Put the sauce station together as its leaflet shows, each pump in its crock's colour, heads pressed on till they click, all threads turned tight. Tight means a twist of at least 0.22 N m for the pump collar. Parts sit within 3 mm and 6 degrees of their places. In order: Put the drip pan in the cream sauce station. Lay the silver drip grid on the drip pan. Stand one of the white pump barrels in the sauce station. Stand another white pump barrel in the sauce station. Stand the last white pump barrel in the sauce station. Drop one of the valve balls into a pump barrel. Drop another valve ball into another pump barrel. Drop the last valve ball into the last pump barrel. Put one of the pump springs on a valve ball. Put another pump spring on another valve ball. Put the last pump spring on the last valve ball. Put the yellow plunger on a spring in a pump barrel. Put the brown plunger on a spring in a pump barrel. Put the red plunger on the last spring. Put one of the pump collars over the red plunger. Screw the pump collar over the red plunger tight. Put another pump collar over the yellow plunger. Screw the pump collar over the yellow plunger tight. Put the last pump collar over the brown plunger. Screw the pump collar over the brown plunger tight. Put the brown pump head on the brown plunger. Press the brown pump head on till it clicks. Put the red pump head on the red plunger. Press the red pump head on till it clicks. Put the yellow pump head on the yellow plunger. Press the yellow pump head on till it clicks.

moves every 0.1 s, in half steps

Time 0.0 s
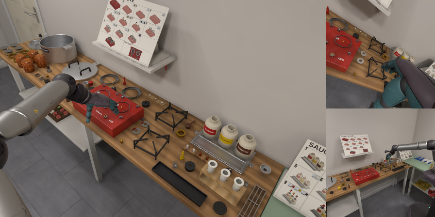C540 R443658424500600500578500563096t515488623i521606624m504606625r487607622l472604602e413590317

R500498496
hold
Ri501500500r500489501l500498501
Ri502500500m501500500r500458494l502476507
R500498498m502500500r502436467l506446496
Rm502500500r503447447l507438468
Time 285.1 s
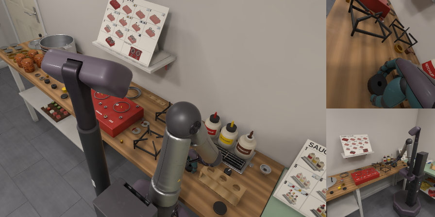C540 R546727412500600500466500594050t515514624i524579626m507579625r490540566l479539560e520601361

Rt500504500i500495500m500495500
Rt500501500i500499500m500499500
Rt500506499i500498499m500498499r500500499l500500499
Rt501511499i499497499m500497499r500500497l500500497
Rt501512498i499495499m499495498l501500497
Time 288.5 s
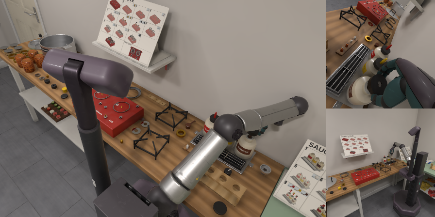C540 R619686437500600500423500564046t515515624i524576625m507576626r489543556l478542551e563632384

R498498498
hold
hold
R496498500
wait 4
R500500498
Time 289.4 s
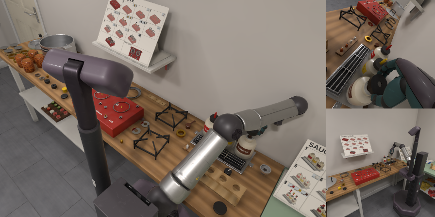C540 R619686437500600500424500564046t515515624i524576625m507576626r489543556l478542551e563632384

R500506496502500500500e500504506
R500510496
R498514496
R498514498
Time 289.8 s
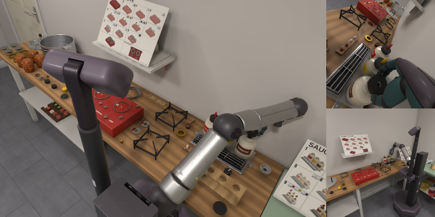C540 R619687437500600500424500564046t515515624i524576625m507576626r489543556l478542551e563632385

R498514500
R498514500
R498514500
R498512498
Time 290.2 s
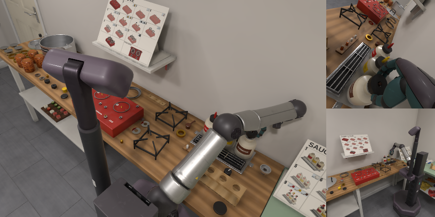C540 R619690437500600500424500564046t515515624i524576625m507576626r489543556l478542551e563632385

R498512498
R498512498
R498512500
R498512500
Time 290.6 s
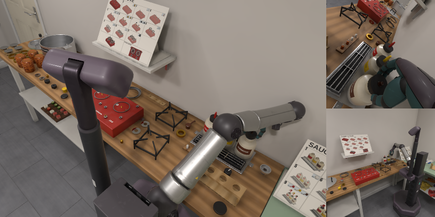C540 R619692437500600500424500564046t515515624i524576625m507576626r489543556l478542551e563632386

R498514500
R498514500
R498512500
R498510500
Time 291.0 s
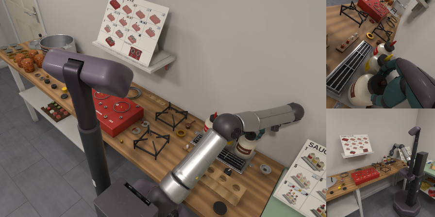C540 R619694437500600500424500564046t515515624i524576625m507576626r489543556l478542551e563633386

R498510498
R498510498
R498510498
hold
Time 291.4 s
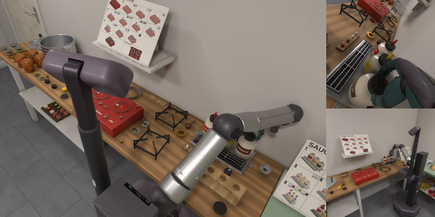C540 R619696437500600500423500564046t515515624i524576625m507576626r489543556l478542551e563633386

R498504498
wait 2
Rt500507500i500497500m500497499
R500500498500508500500t500501500i500499500m500499500
R500498498500546500500
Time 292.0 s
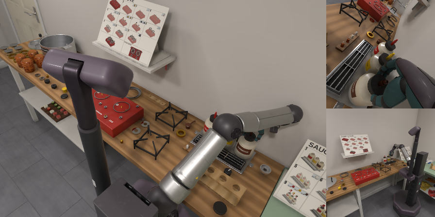C540 R619696437500600500424500565047t515514625i524576625m507577625r489543556l478542551e563633386

R500498498500592500500t500501500i500499500m500499500e435432486
R498498498500628500500m500499500
R498498496500646500500t501505500i500498500m500498500r501497510l501497509
R498498496500652500500t501510499i499496499m500496499r501497508l501498507
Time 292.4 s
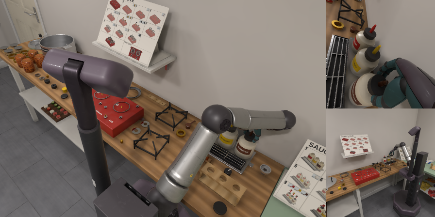C540 R619696438500600500470500595048t514513625i524576626m507576626r490542557l478541552e551621383

R498498496500652500500t502515498i499494499m499494498r500499504l501499503e372434498
R498498496502650500500t503513498r500500497l501501498
R498498496500646498500r500500497
R498498496500640498500t503511499m500494499r500500497l500501498e376504564
